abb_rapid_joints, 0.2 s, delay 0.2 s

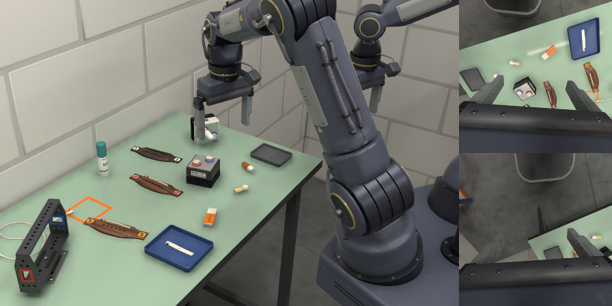R joints -24 17 2 113 -21 60 39, 364 -100 210, 0 0 -100, 0 100 0, 110. L joints -9 22 -4 95 -20 67 14, 463 219 224, 0 0 -100, 0 100 0, 110. Torso joints 520. Base. Camera -399 837 788, 69 -51 -51, -58 -81 2
T_ROB_R: MoveAbsJ [-24.5,17.5,2.5,113.3,-21.4,60.4,39.5], vmax, fine, tool0;
T_ROB_R: g_MoveTo 110.0;
T_ROB_L: MoveAbsJ [-9.4,21.8,-4.2,95.0,-20.1,66.6,14.1], vmax, fine, tool0;
T_ROB_L: g_MoveTo 110.0;
Set_torso [519.6];
Set_base [0.0,0.0,0.0];

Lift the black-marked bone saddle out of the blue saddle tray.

T_ROB_R: MoveAbsJ [-24.7,17.2,2.6,113.6,-21.5,60.3,39.7], vmax, fine, tool0;
T_ROB_L: MoveAbsJ [-9.5,21.4,-4.2,95.4,-20.2,66.5,14.2], vmax, fine, tool0;
Set_base [81.1,-25.9,-3.4];
